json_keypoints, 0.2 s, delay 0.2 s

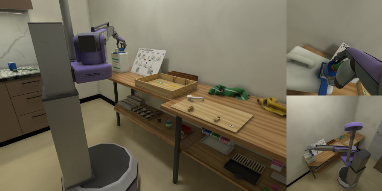R 531 714 1056, 0 0 -100, 100 -5 0, 46, tips 15 17 122, 24 78 123, 6 78 124, -8 29 64, -17 31 57. Base. Camera -176 -1100 1254, 44 82 -37, 88 -48 -2
{"arm": {"points": [531.0, 713.7, 1175.7, 498.6, 715.3, 1055.6, 564.1, 711.9, 1055.8], "thumb": [15.3, 17.2, 122.0], "index": [23.7, 77.8, 123.0], "middle": [6.1, 77.7, 123.6], "ring": [-7.9, 29.0, 64.1], "little": [-17.3, 31.0, 56.6]}, "base": [0.0, 0.0, 0.000]}

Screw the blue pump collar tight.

{"arm": {"points": [530.6, 713.6, 1175.4, 495.1, 715.4, 1055.3, 566.9, 711.7, 1055.6], "thumb": [15.5, 13.8, 122.0], "index": [24.0, 81.5, 123.0], "middle": [6.1, 81.6, 123.7], "ring": [-7.5, 28.9, 64.3], "little": [-17.4, 31.0, 56.4]}, "base": [0.0, -0.1, 0.000]}
